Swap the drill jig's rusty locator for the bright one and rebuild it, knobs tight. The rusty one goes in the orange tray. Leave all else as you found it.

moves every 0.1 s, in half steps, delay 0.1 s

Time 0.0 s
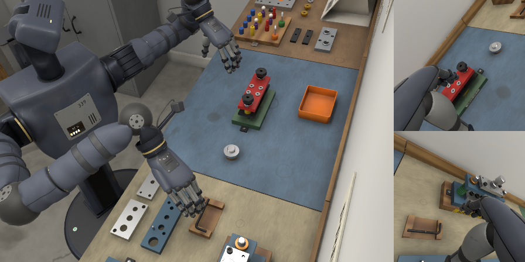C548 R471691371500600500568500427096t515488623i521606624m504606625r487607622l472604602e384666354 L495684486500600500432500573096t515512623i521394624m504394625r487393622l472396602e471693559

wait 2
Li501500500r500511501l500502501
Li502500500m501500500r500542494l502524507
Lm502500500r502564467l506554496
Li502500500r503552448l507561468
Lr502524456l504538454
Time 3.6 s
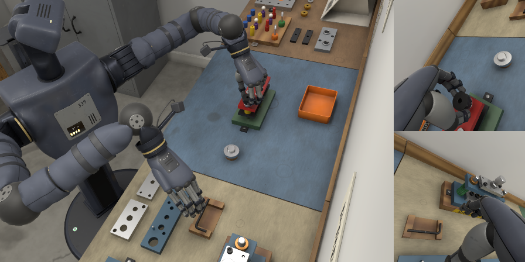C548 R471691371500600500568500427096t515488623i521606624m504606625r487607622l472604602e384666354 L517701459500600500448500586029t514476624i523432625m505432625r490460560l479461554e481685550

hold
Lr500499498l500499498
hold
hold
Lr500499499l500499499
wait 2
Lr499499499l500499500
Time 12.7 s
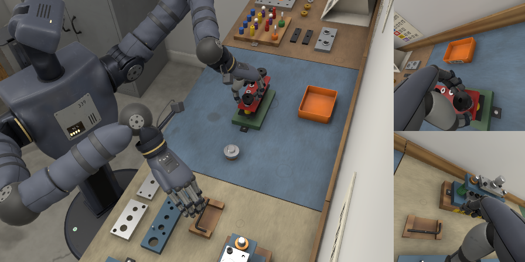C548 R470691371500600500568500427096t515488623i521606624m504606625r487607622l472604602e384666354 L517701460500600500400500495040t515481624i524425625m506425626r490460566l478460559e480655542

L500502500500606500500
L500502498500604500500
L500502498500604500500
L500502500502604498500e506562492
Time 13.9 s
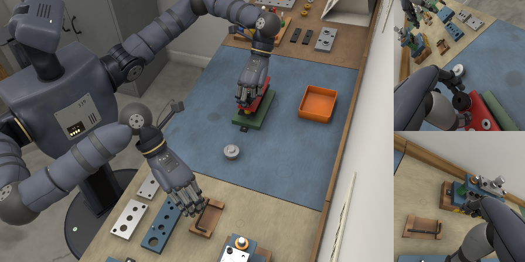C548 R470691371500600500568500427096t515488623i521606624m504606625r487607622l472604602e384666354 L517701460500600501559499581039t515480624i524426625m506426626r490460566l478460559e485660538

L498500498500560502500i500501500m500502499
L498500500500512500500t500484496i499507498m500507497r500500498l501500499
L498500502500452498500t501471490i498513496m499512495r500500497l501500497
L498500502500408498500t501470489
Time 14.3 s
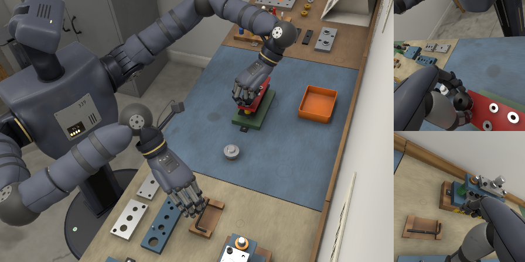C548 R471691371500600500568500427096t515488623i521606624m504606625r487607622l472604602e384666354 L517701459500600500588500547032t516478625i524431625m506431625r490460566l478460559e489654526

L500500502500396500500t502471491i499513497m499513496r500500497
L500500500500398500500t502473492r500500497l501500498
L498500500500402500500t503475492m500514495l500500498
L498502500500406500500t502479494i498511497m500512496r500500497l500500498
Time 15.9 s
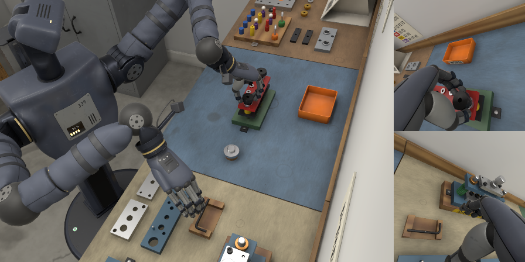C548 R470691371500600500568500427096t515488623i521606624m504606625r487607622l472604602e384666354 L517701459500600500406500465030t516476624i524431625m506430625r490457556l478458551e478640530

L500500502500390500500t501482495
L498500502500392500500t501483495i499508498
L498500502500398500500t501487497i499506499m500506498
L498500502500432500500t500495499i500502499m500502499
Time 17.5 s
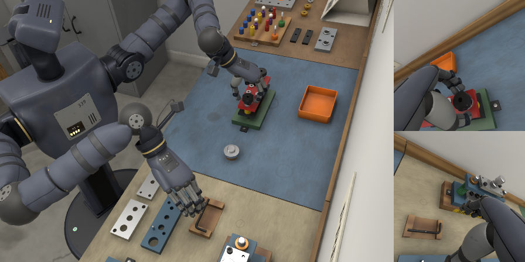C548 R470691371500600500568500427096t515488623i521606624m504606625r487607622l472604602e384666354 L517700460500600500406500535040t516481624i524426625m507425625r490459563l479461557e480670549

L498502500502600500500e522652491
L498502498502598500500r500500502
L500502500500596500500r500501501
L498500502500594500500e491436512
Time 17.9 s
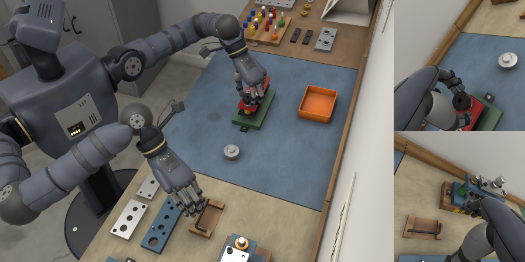C548 R471691371500600500568500427096t515488623i521606624m504606625r487607622l472604602e384666354 L517701460500600500447500585040t516481624i524426625m507425625r490459565l479461559e483690547

L500500504500586498500
L500498502500580498500e493382490
L500498500500584500500
L500500498500594500500
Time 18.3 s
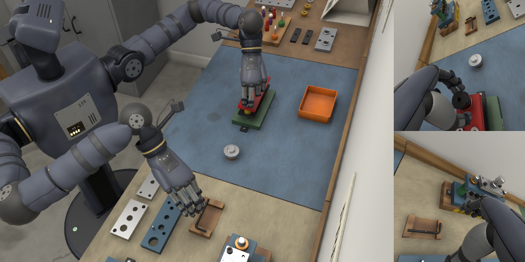C548 R470691371500600500568500427096t515488623i521606624m504606625r487607622l472604602e384666354 L517701460500600501511499599040t516481624i524426625m507425625r490460566l479461559e481671548

L500500496498602500500t499495500i500505500m500505500
L500500496498608500500
L498500498500588500500t500495500m500505500
L498500498500546502500t500495499i499502500
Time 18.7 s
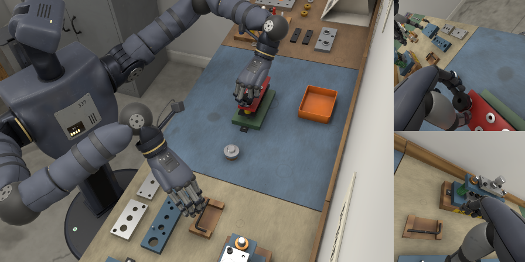C548 R471691371500600500568500427096t515488623i521606624m504606625r487607622l472604602e384666354 L517701460500600500582500557033t515478625i524430625m507429625r490460566l479461559e488654527

Lt501478494i498509498m499509497r500499498l500500498
Lt502464487i498515496m499514494r500500497l501500497
Lt502465487m499515494
L498500500500478498500t501468489i499515496r500500497l501499497
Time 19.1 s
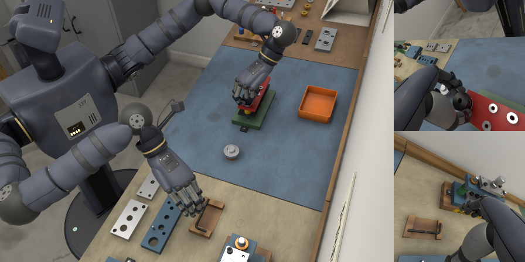C548 R471691372500600500568500427096t515488623i521606624m504606625r487607622l472604602e384666354 L517701460499600500588501547030t516476624i523431625m506430625r490460564l479461558e489654525

L498500500500434498500t501471490i498513496m500514495r500500497
L498500502500404500500t501475492i498511497m500512496l500500498
L500500502500396500500t501479494i498509498m500509497r500500497l500500498
L500500500500400500500t502485497i499506499m500507498l500500498e470566575
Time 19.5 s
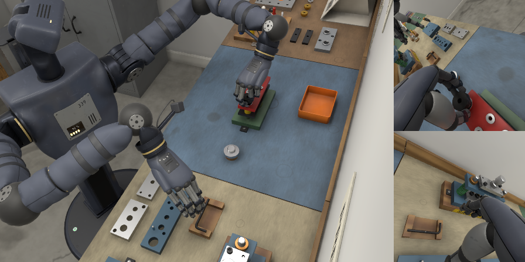C548 R470691371500600500568500427096t515488623i521606624m504606625r487607622l472604602e384666354 L517701460500600500553500585029t513475624i524432625m506430625r490460561l479460554e484663541

L500500500500408500500t503487497i499506499r500499497l500499498
L500502498500416500500t503488498m500507498l500499498e499614530
L500502498500412500500t503490498i499506499m500507498
L500500498500404500500i499505499r499499499l500499499
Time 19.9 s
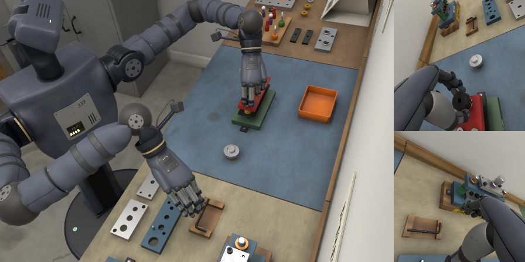C548 R470691371500600500568500427096t515488623i521606624m504606625r487607622l472604602e384666354 L517701460500600500495500600030t514476624i524431625m506429625r491459558l479459552e482678549

L500500500502400500500r499499499
L500500502502400500500t502487497
L500500502502400500500t501486497r500499499e483376511
L500500502500400500500i499506498m500507498
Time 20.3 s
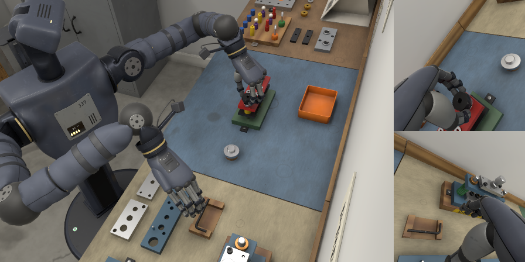C548 R470691371500600500568500427096t515488623i521606624m504606625r487607622l472604602e384666354 L517700460500600500429500570031t515476624i524431625m506430625r490458557l478459551e483686548

L500500500500400500500t501485496i499508498m500508498r500499499
L500500502500396502500
L500500502500392502500t501484496
L500500500502390500500t501484496m500509497
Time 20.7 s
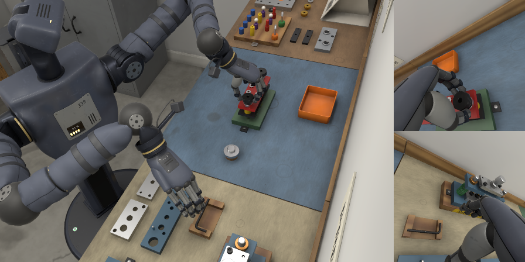C548 R470691371500600500568500427096t515488623i521606624m504606625r487607622l472604602e384666354 L517700460500600499400500491030t515476624i525431625m506430625r490457556l478458551e478644535

L500500500502388500500t501483496i498508498
L500500502500390502500
L500500502500390502500
L498500502500390500500
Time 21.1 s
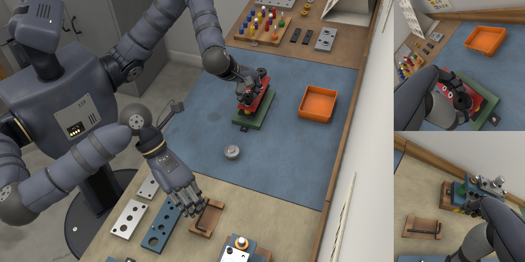C548 R470691371500600500568500427096t515488623i521606624m504606625r487607622l472604602e384666354 L517700459500600500432500426030t515476624i524431625m507430625r490457556l478458551e478632516

L498500502500398500500t500487497i499506499m500506498e513502435
L498500502500434500500t500496499i500502499m500502499
Lt500501500i500499500m500499500
L498500502500536500500t500502500i500498500m500498500
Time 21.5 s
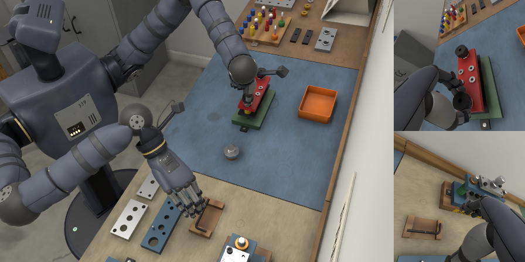C548 R471691371500600500568500427096t515488623i521606624m504606625r487607622l472604602e384666354 L517700459500600500496500400031t515476624i524431625m507430625r490457556l478458551e481631502

L498500500498586500500t500503500i500496500m500497500
L498500500498606500500t500503500i500496500m500496500
L500498502500610500500m500498500
L500498502500610500500r500501502l500501501
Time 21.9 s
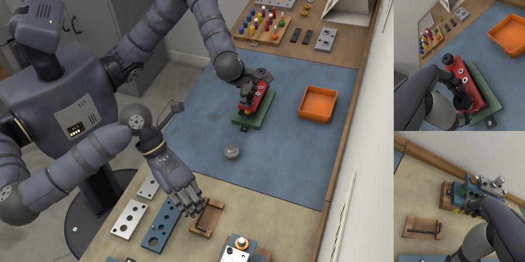C548 R470691371500600500568500427096t515488623i521606624m504606625r487607622l472604602e384666354 L517701460500600500448500415038t515480624i524427625m507427625r490457556l478458551e479631511

L500500500500608500500r500503503l501503503e501564610
L500500500500608500500r500502506l500502505
L500500500500608500500r500501504l500501503
L500502500500604498500r500500503l500500502
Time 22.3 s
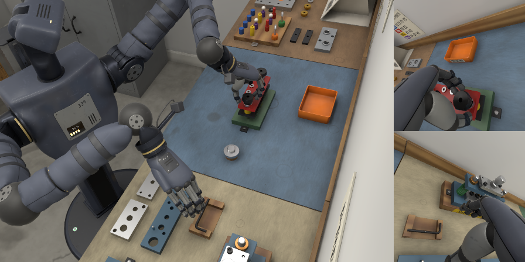C548 R470691371500600500568500427096t515488623i521606624m504606625r487607622l472604602e384667354 L517700460499600500402499482040t515481625i524426625m507426625r490460559l479461554e478645535

L500502500500600498500r500500502l500499503
L498500500500600500500r500500502
L498502498500600500500t500499500r500500502
L500502500502600500500r500500502l501500501e515600487
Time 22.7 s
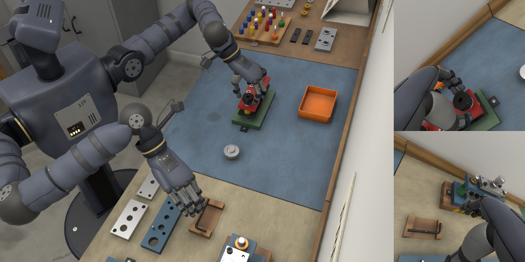C548 R470691371500600500568500427096t515488623i521606624m504606625r487607622l472604602e384666354 L517700460500600499423500564040t515481625i524426625m507426625r490460563l478460558e483687548

L500502500502602500500r500500502
L498500500502602500500r500500502l501500501
L498498504500594498500l500501501e481380513
L502498504498588498500
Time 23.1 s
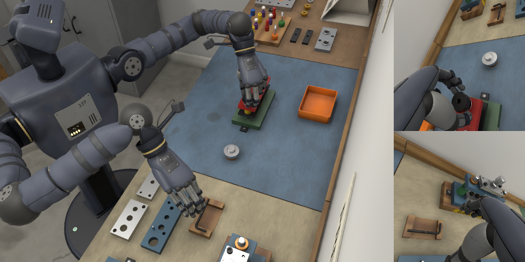C548 R471691371500600500568500427096t515488623i521606624m504606625r487607622l472604602e384666354 L517701460500600501489499599039t516480625i524426625m507426625r490460566l479460559e481675549

L502500500500592500500
L502500496500596500500m499500500
L500500496498602500500
L498500498498608500500t499497500i499502500m500502500
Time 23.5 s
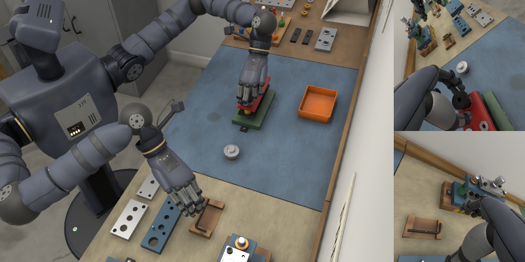C548 R471691371500600500568500427096t515488623i521606624m504606625r487607622l472604602e384666354 L517701460500600501556499583039t516480625i524426625m506426625r490460566l478461559e485658536

L498500500500610500500t499495500i499504500m500505500
L500502500500606500500t500495500
L500502498500576502500t500499500i500504500m500504500
L498500498500534500500t500488497i500504499m500504498r500500499
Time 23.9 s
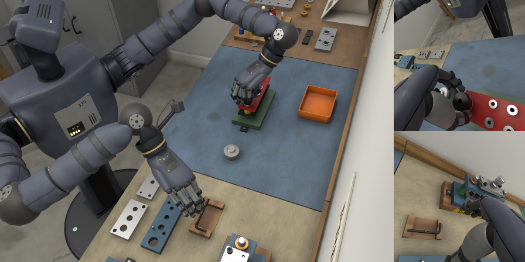C548 R471691371500600500568500427096t515488623i521606624m504606625r487607622l472604602e384666354 L517700460500600500597500525034t516478625i523429625m506429625r490460566l478461559e490652520

L498500502500476498500t500473492i499511498m500510496r500500497l501499498
L500500502502422498500t502462486i498515496m499515494
L498498502500396500500t503465487m499514495r500500497l501499497
L498498500498390500500t503468489m499515495r500500497e467534598
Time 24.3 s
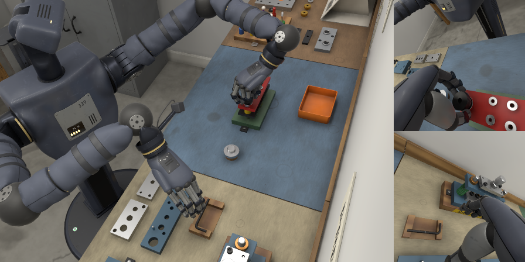C548 R471691371500600500568500427096t515488623i521606624m504606625r487607622l472604602e384666354 L517701460500600501593499537030t515476624i524431625m506431625r490460564l479460558e490653523

L498500500500394500500t503471490i498513496m500513495r500500497l500500498
L498500500500398500500t503475492i499511497m500511496r500500497l500500498
L500500500500404500500t503480494i499509498m500509497r500500497l500500498
L500500500500412500500t503483496i499507499m500508498l500499498e488594547
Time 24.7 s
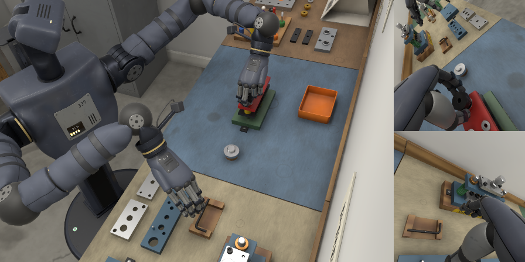C548 R470691371500600500568500427096t515488623i521606624m504606625r487607622l472604602e384667354 L517701460500600500529500596030t514475624i524431625m506430625r490460560l479460555e481667546

L498500500500414500500t503486497i499506499m500507499r500499497l500499498
Re500500500 L500500498500410500500m500508498l500499498e516628491
L500500498502402500500t503487497m500508498l500499498
L500500500502398500500t502487497i499504499m500505498r500499499
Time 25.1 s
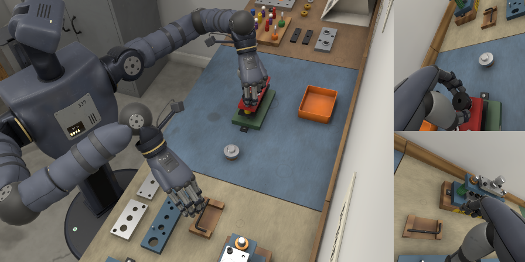C548 R471691372500600500568500427096t515488623i521606624m504606625r487607622l472604602e384666354 L517701460500600499462500593031t515477625i524431625m506431625r490459557l478459552e483690547

L500498500502400500500
L500500502500400500500t502486497i499505499r499498499
L500500502500400500500t503484496i499506498m500507498
L500500502500398500500t502481495i499508498m500509498
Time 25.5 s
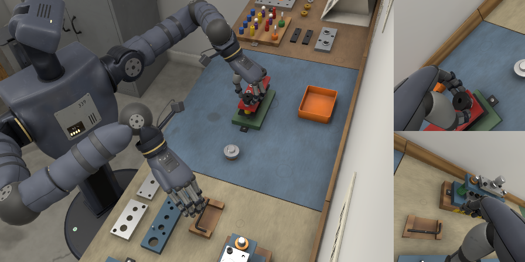C548 R470691371500600500568500427096t515488623i521606624m504606625r487607622l472604602e384666354 L517700460500600500409500541031t515476624i523430625m506430625r490458556l478458551e479663547

L500500500500394502500t502480495i499509498
L500498500500390502500t501479494i499511498m499511497
L500500500500390500500
L500500500500390500500t501480495m500510497
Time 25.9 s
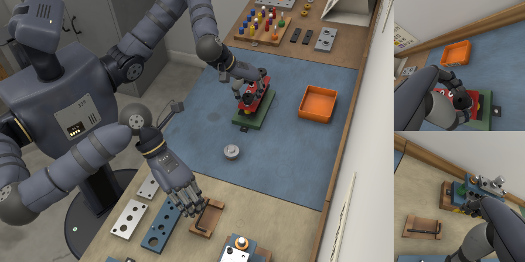C548 R470691371500600500568500427096t515488623i521606624m504606625r487607622l472604602e384666354 L517700460500600500407500462030t516476624i524431625m506430625r490457556l478458551e477636525

L500500502500390500500t501481495i498509498m500509497
L500500502500392500500t501483496i498508498m500508497e512484411
L500500502500392502500t501484496i499507498
L498500502500410502500t501491498i500504499m500504499
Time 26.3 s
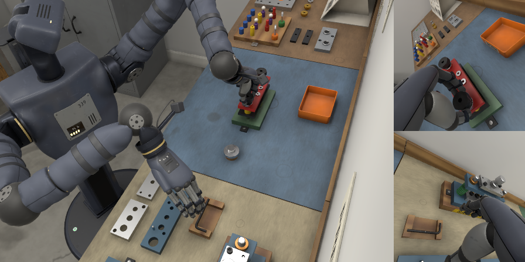C548 R470691371500600500568500427096t515488623i521606624m504606625r487607622l472604602e384666354 L517700459501600500456500410030t516476624i524431625m506430625r490457556l478458551e479630509

L498500502500448500500t500499500i500501500m500501500
L498500502498480500500t500501500i500499500m500499500
Lt500502500i500497500m500497500
L498500500500500500500t500503500i500496500m500496500
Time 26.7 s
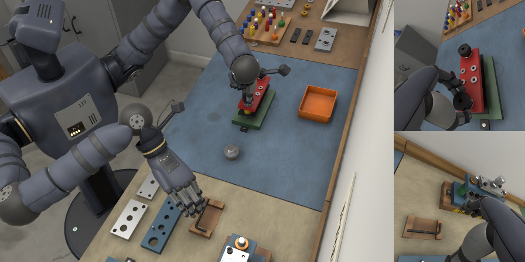C548 R470691371500600500568500427096t515488623i521606624m504606625r487607622l472604602e384666354 L517700460500600500500500400034t516479625i524430625m506429625r490457556l478458551e480631501

L500500500i500496500
Lt500502500
L500500500500520500500r500500503l501502502
L500500500500564500500r500501504l500501502
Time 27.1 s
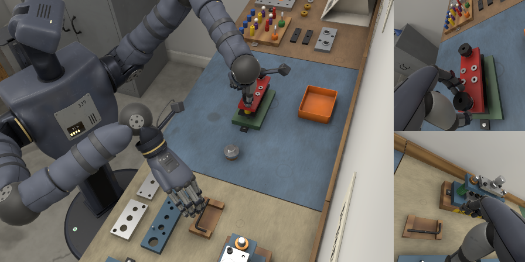C548 R471691371500600500568500427096t515488623i521606624m504606625r487607622l472604602e384666354 L517700460500600500498500400040t516481625i524426625m506426625r490457556l478458551e480631501

L500498502500598500500t499500500r500502507l501502505
L498496502498608500500l500500504
L498498500498608500500r500500504l500501503
L500500500500608498500r500500502l500500502
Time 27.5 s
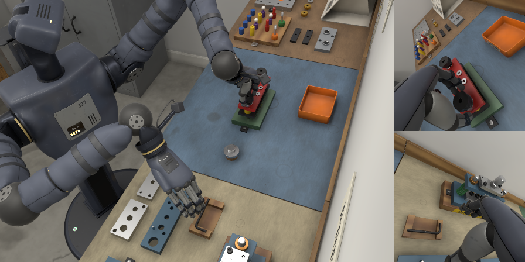C548 R470691371500600500568500427096t515488623i521606624m504606625r487607622l472604602e384666354 L517700460499600500441500420041t515481625i524425625m506426625r490459562l478460556e478631513

L500500500500608498500r500500502
L500500500500608500500l501500502e506602614
L500500502500606500500r500500502
L500502502500602500500
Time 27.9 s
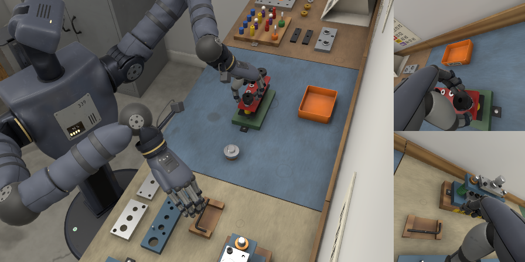C548 R470691371500600500568500427096t515488623i521606624m504606625r487607622l472604602e384666354 L517700460500600500401500490041t515481625i524425625m506426625r490459565l478460558e478646537

L500502500502600500500
L500502498502600498500
L500502498500600500500l500501501e525650487
L500502500500602500500
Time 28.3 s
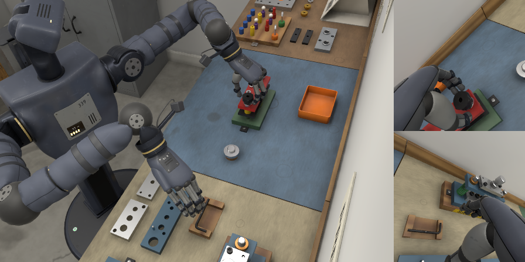C548 R470691371500600500568500427096t515488623i521606624m504606625r487607622l472604602e384666354 L517700460500600500421500562041t515481625i524425625m506426625r490459566l479460559e482680549

L498502502502604500500e500492504
L496500502502600498500e483400519
L500498502500592498500e486368503
L502498500500592500500
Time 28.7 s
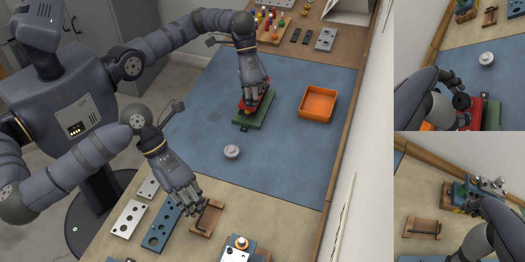C548 R471691371500600500568500427096t515488623i521606624m504606625r487607622l472604602e384666354 L517701460500600501487499599041t515481625i524425625m506426625r490459566l478461560e482681549

L502500498500596500500
L500500498498600500500
L500500498498606500500
L498500498500608500500t500494500i500505500m500505500
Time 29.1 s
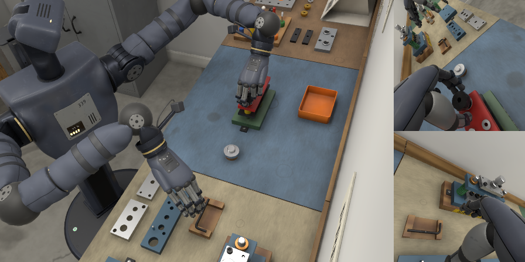C548 R471691371500600500568500427096t515488623i521606624m504606625r487607622l472604602e384666354 L517700460500600500564500577041t515481625i524425625m506426625r490459566l478461560e486657533

L498500498500610500500
L500500498500594500500t500494500i500505500m500505500
L500500498500556500500t500495499i499501500m500501499
L498500502500506500500t501483495i499506498m500506497r500500498l501499498
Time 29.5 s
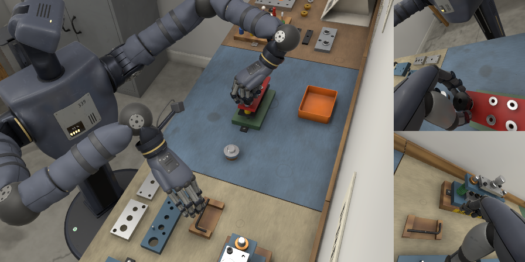C548 R471691371500600500568500427096t515488623i521606624m504606625r487607622l472604602e384666354 L517700459500600500598500518033t516478625i524430625m506430626r490459566l478461560e491652518

L498500502500448500500t501472491i498512497m499511496r500500497
L498500502500406500500t501475492i499510497m500510496l501500497
L498498502500390500500t503474491i498511497m500511496r500500497l501500497
L498498500500392500500t503475492r500500497e465540596
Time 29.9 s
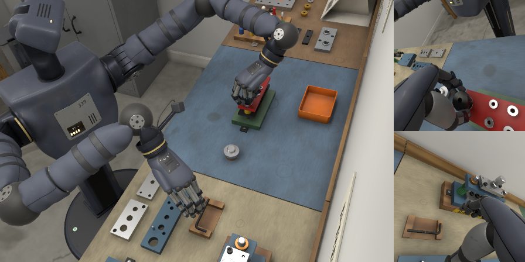C548 R471691371500600500568500427096t515488623i521606624m504606625r487607622l472604602e384666354 L517700460500600500589500546030t514475624i524431625m506431624r490459564l479461558e489654526

L498498500500396500500l500500498
L498500500500400500500t504477493r500500497l500500498
L498500500500408500500t504478494m499511497l500500498
L498500500500414500500t505479494i499510498m499510497r500499497l500499498
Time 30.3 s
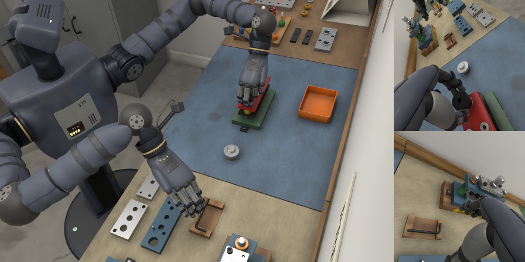C548 R470691371500600500568500427096t515488623i521606624m504606625r487607622l472604602e384666354 L517700460500600501521499598030t513475624i524430625m506430625r490460560l479461554e481670547

L498500498500414498500t504480495r500499497l500499498e512626509
L498500498500408498500t504481495i499510498m500509497
L500500500500402500500t504482495i499508498r500499498l500499499
L500498498500400500500t504483495m500508498l500499499
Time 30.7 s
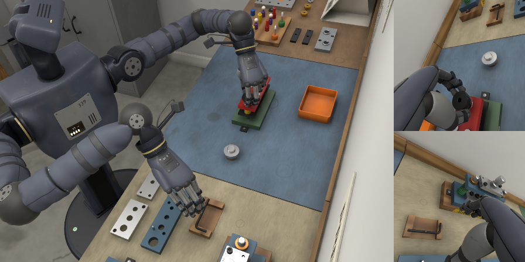C548 R471691371500600500568500427096t515488623i521606624m504606625r487607622l472604602e384666354 L517700460499600500455500589030t515475624i524430625m505430625r490459557l479460552e483690547

L498498500500400498500t503483496m500507498r500499499
L498498500500400498500t502485496i499507498m500506498r500499499l500499499
L500500500500400500500t501486497
L500498498500396500500t501484496i498509498m500507498
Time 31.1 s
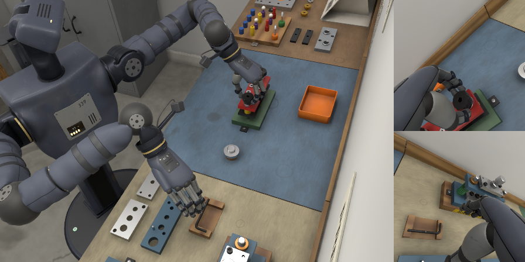C548 R471691371500600500568500427096t515488623i521606624m504606625r487607622l472604602e384666354 L517700460500600500410500543030t516475624i524430625m506431625r490458556l478459551e480669549

L500498500500392502500
L500500500498390500500i499508498
L500498500500390500500t501485496m500506498
L500498500500390500500t501484496
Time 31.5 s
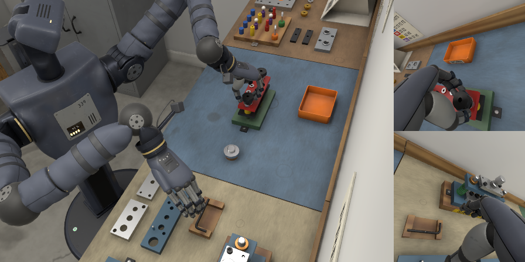C548 R470691371500600500568500427096t515488623i521606624m504606625r487607622l472604602e384666354 L517700460500600500411500454030t516475624i524430625m506431625r490457556l478458551e477634523

L500500500500392500500t501481495i498509498m500508498
L500498502500392500500t501479494i498510498m500509497e512490417
L500498502500394500500t501481495
L500500502500424500500t500492498i500504499m500503499
